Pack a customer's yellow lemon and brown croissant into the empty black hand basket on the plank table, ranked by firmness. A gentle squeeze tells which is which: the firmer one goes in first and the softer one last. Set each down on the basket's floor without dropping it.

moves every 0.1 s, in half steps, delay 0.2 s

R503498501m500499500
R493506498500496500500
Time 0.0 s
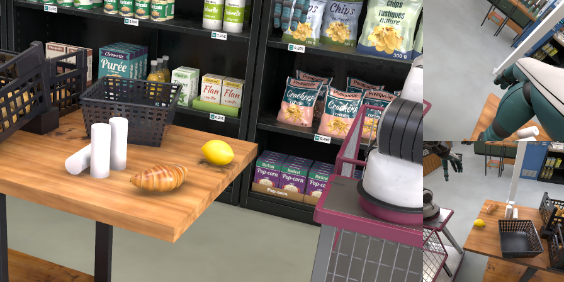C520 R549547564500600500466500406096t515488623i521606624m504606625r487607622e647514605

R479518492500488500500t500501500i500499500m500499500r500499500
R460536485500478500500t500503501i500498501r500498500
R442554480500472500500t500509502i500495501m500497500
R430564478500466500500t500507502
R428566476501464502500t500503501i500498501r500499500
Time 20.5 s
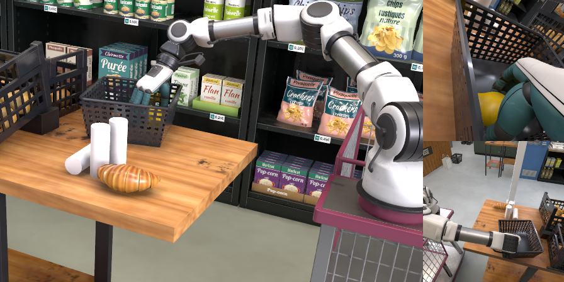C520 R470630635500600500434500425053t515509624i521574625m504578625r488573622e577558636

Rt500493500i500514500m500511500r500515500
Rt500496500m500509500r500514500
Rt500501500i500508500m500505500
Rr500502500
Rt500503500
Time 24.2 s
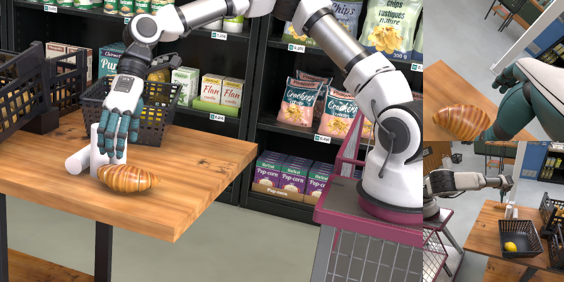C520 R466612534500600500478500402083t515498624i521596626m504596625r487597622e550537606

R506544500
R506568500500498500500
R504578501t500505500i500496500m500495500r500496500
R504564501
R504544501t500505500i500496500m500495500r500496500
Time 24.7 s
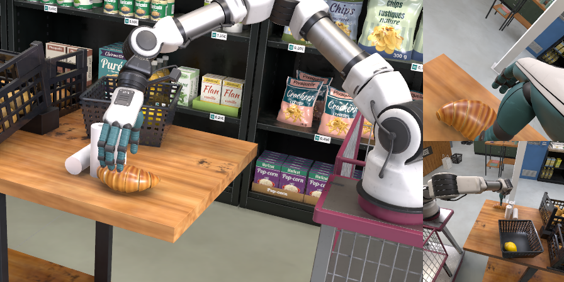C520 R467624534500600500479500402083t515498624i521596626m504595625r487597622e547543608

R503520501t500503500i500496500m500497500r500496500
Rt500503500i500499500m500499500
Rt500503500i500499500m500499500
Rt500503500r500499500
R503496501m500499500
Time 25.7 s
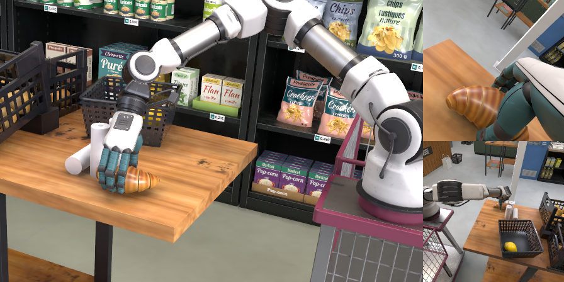C520 R467632534500600500479500402069t515505624i521589626m504588625r487589622e545546609

Rt500505500i500496500m500495500r500495500
Rt500499500i500496500m500495500r500495500
Rt500499500i500496500m501500500r500495500
Ri500495500m500501500r500495500
Ri500495500r500495500
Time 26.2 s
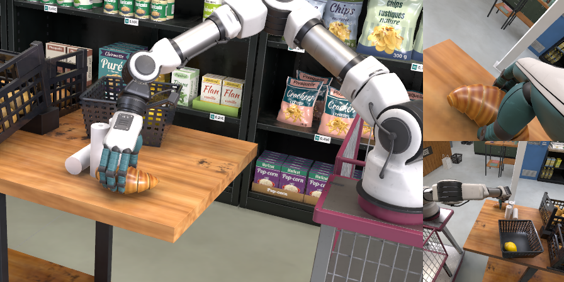C520 R467632534500600500479500402059t515509624i521583626m504582626r487582622e545546609

Rt500503500i500499500m500499500r500499500
Rt500508500i500499499m500497499r500499500
Rt500509500
R503482501t500508500i500497500m500497500
R503464501i500495500
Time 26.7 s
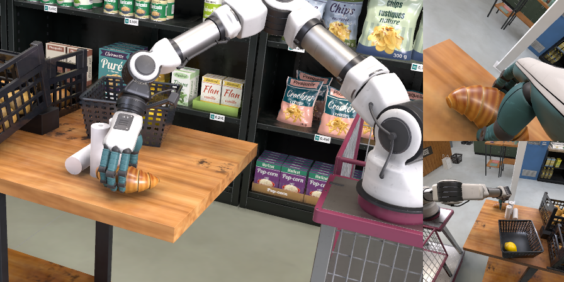C520 R467632534500600500479500402058t515508624i521581625m504581625r487579622e545546609

R503436501
R503410501e521458487
R503392501i500497500r500498499e524450484
R503384501
R500394519500506500500
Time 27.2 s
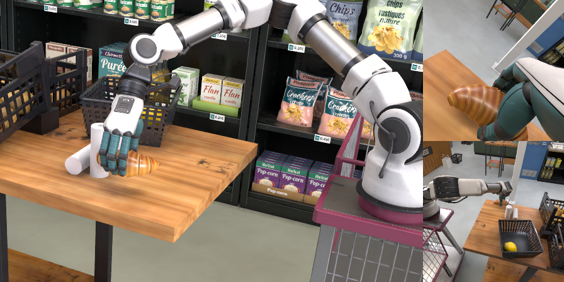C520 R467617534500600500479500402056t515510624i521580625m504580626r487578622e550537607

R497402543500512500500
R493436573500520500500
R489472600500528500500t500507500i500495500m500497500
R487496613500532500500
R486500615500534500500e535496525
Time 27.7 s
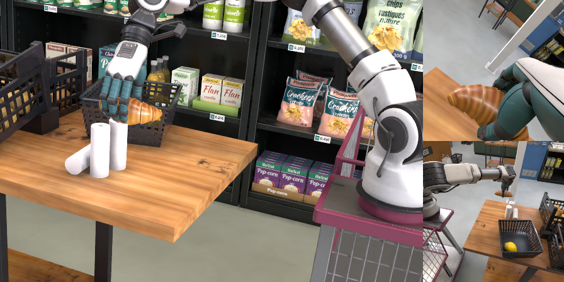C520 R465595545500600500468500405054t515510625i521580625m504580626r487578621e560530608

R488500615500532500500e531498520
R486500615500534500500e527500519
R486502615500534500500e522504518
R487502613500532500500
R488500615500532500500
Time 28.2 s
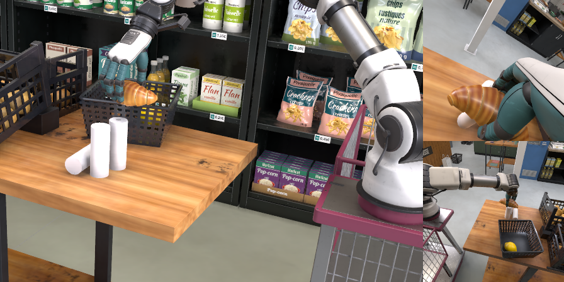C520 R461596575500600500441500419053t515511625i521579626m504579626r487577621e568529614

R487500613501532502500
R486500611503532501500
R488500610502532499500t499508499i499495499m500497499
R491500591500526500500
R494500569501520502500
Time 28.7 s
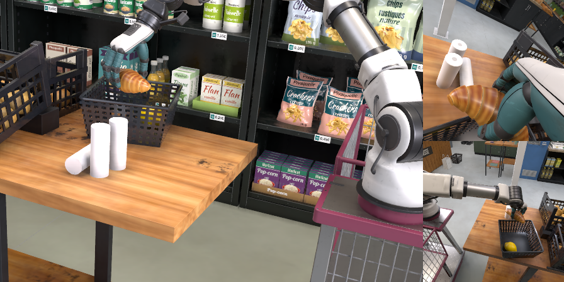C520 R457597605500600500420500440052t515511625i521578626m504579626r487577621e571532618

R497498537503512501500
R500496515
R503496501500500500500
hold
R503498501t501506500i500496500
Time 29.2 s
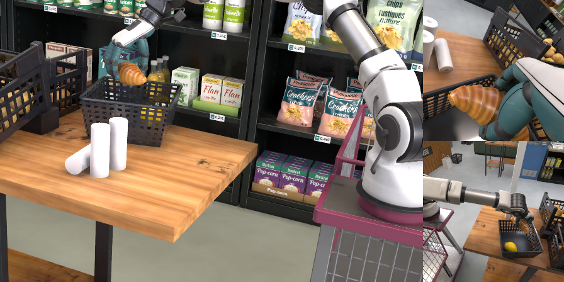C520 R455598618500600500413500451050t514512624i521577625m504578625r487577621e571534619

R503512501
R503534501500498500500e493512504
R503564501
R503588501500498500500
R503596503
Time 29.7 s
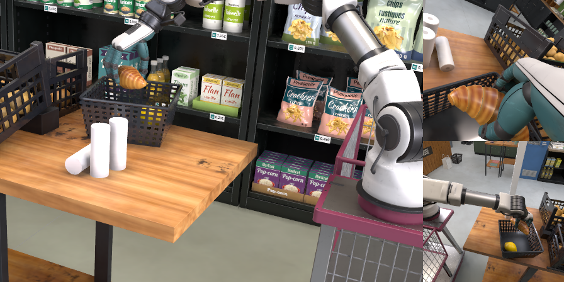C520 R455603618500600500413500450050t514513624i521577625m504578625r487577621e570536621

R504596501
R504578499501500502500
R502556499
R503536501
R503526501
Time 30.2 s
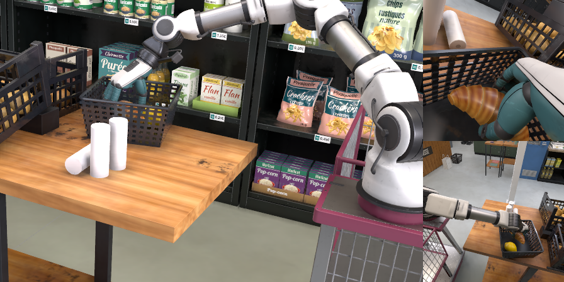C520 R455627618500600500414500450050t515513624i521577625m504578625r487577621e568546626

R503512501
hold
Rt501507499i500495499m500497499
hold
R503498501t501506500i500496500m500497500
Rt500502500i500499500m500499500
Rt500499500i500501500m500501500r500501500
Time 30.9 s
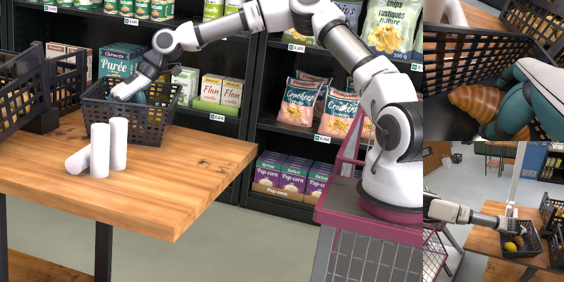C520 R455632618500600500414500450050t515513624i521577625m504578625r487577621e567548627

Rt500497500i500503500m500503500r500503500
Rt500495500i500505500m500505500r500505500
Rt500489500i500513500m500512500r500513500
Rt500492500i500511500
Rt500496500r500507500
R503494501
R503480501
R503458501
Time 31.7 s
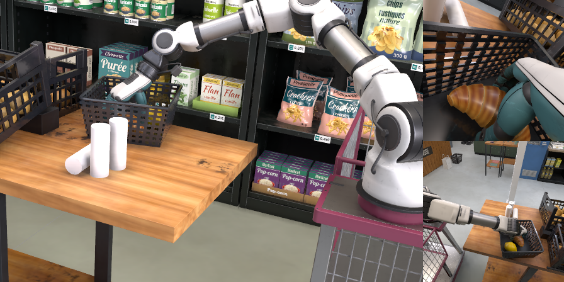C520 R455632618500600500414500450073t515503624i521590625m504590625r487590621e567548627

R503428501e505466482
R503404501r500501500
R503390501
R504388505t500497500i500504500m500504500r500504500
R505392515t500496500
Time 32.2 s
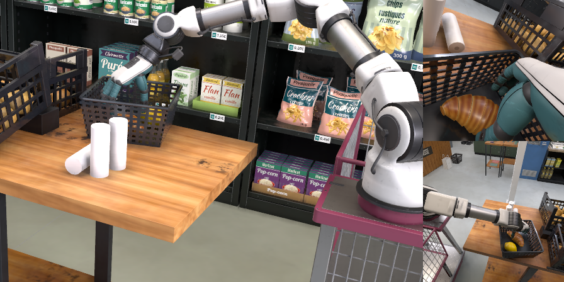C520 R455616618500600500414500450073t515503624i521590625m504590625r487591621e570539623

R509394529r500503500
R512398546t500492500i500506500m500508500r500507500
R515410556t500497500i500503500m500504500r500504500
R515428554t500493499i500508499m500508500r500507500
R512448540r500506500
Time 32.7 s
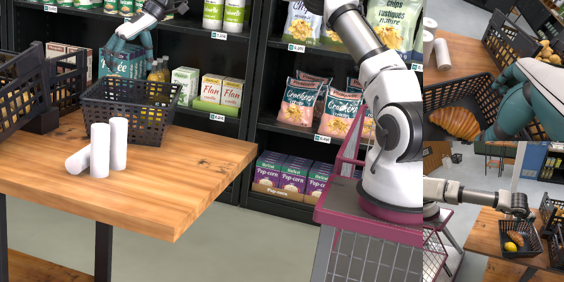C520 R457588625500600500414500450088t515495625i521598626m504598625r487599621e572533620

R508470525e489500493
hold
R503496501
hold
hold
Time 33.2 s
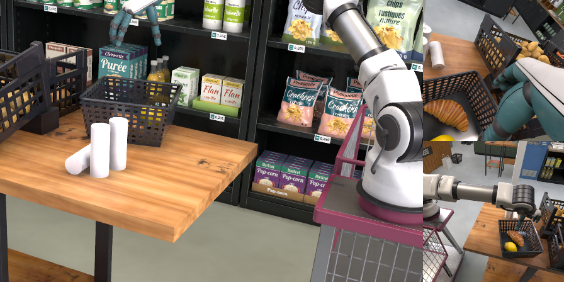C520 R459579632500600500414500450096t515490624i521604625m504604625r487605621e571533619

hold
hold
hold
hold
hold
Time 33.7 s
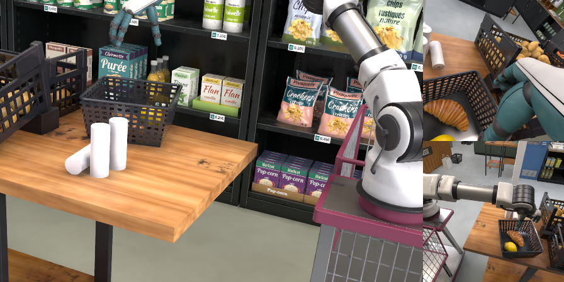C520 R459579632500600500414500450096t515490624i521604625m504604625r487605621e571533619

hold
hold
